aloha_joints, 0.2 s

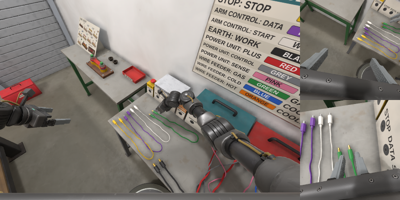R joints 41 3 -31 44 -45 -38 17, 648 -54 71, 30 40 -87, 80 -60 0, 26. L joints 3 76 -4 127 -62 -16 91, 440 415 315, 51 -27 -82, -48 -88 0, 110. Torso joints 931. Base. Head 0 51. Camera 126 0 820, 62 0 -78, 0 -100 0
[0.047, 1.324, -0.069, 2.221, -1.079, -0.275, 1.597, 1.00, 0.716, 0.052, -0.541, 0.769, -0.791, -0.672, 0.293, 0.24, 0.931, 0.000, 0.000, 0.000, -0.001, 0.897]

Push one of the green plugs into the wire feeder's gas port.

[0.048, 1.323, -0.069, 2.221, -1.080, -0.275, 1.597, 1.00, 0.714, 0.053, -0.541, 0.774, -0.791, -0.674, 0.294, 0.24, 0.931, 0.000, 0.000, 0.000, -0.001, 0.896]
